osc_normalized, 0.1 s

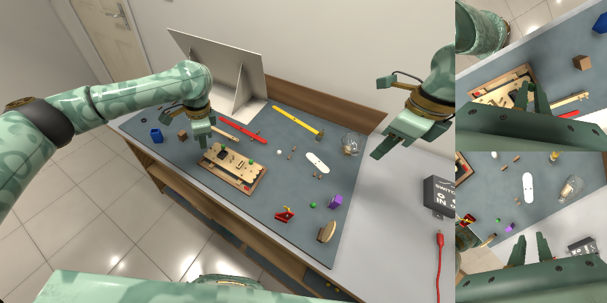R 431 -332 190, -1 -1 -100, 68 -73 1, 22. L 499 118 98, 0 1 -100, 94 35 0, 14. Base. Camera 143 6 513, 62 6 -78, 9 -100 0

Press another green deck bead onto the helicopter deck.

[0.000, 0.000, 0.000, 0.000, 0.000, 0.000, 0.60, -0.043, -0.058, -0.020, 0.004, -0.013, -0.039, 1.00, 0.000, 0.000, 0.000]
